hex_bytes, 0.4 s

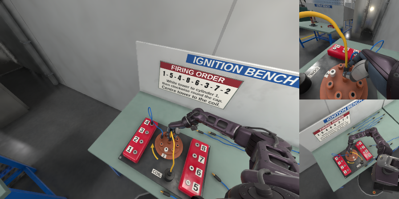R 116 616 300, -26 83 -50, -88 0 47, 4, tips 13 27 104, 13 49 106, 6 37 53, -9 35 47, -18 36 43. Base. Camera 1568, 0 72 70, 100 0 0

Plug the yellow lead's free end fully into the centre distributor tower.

7FD80280A800800800FFF800800800800800800800800800800800800800800800800800800
